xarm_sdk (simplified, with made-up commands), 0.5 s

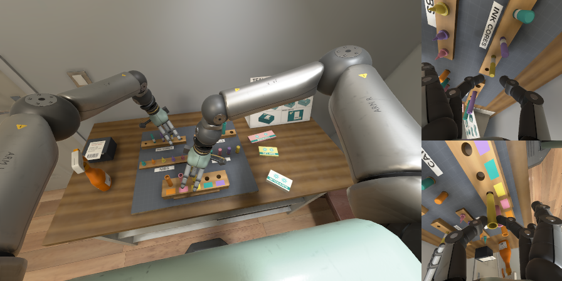R 433 2 166, 5 26 -96, -94 33 4, 13, tips 0 -16 145, 23 77 145, 0 15 146, -23 77 145. L 706 106 128, 5 -27 -96, 94 33 -5, 27, tips 0 24 145, 23 -100 131, 0 -21 146, -23 -101 131. Base. Camera 132 -13 712, 62 -11 -78, -17 -98 0
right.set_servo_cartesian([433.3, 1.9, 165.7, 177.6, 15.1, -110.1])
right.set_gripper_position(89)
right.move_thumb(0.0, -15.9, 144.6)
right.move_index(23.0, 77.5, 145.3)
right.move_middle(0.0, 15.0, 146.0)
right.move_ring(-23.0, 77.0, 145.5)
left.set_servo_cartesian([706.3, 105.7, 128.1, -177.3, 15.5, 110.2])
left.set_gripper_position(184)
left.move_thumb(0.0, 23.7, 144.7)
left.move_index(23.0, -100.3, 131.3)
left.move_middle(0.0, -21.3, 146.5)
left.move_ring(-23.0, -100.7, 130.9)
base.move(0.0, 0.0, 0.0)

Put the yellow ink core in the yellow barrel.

right.set_servo_cartesian([432.9, 1.2, 151.9, 177.5, 15.0, -114.2])
right.set_gripper_position(0)
right.move_thumb(0.0, -6.7, 140.6)
right.move_index(23.0, 78.1, 144.8)
right.move_middle(0.0, 0.1, 140.0)
right.move_ring(-23.0, 78.1, 144.9)
left.set_servo_cartesian([706.1, 106.9, 113.9, -177.3, 15.5, 110.2])
left.set_gripper_position(75)
left.move_thumb(0.0, 16.3, 144.6)
left.move_index(23.0, -102.7, 129.0)
left.move_middle(0.0, -11.7, 146.5)
left.move_ring(-23.0, -102.7, 128.9)
base.move(-0.2, 0.2, 0.0)
